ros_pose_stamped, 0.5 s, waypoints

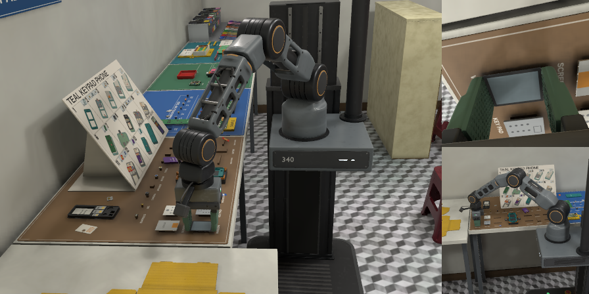R 559 -240 18, 0 -1 -100, 4 -100 1, 49. Base. Camera 1371 -40 580, -90 -16 -41, -15 99 -6
pose: {position: {x: 0.5590, y: -0.2396, z: 0.0183}, orientation: {x: 1.000, y: 0.018, z: 0.001, w: 0.003}}
gripper: {position: 0.0494}
base: {forward: 0.0000, left: 0.0000, turn_left: 0.000}

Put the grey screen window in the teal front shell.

pose: {position: {x: 0.4928, y: -0.2588, z: 0.0700}, orientation: {x: 1.000, y: 0.018, z: 0.001, w: 0.003}}
gripper: {position: 0.0466}
base: {forward: 0.0000, left: 0.0000, turn_left: -0.001}
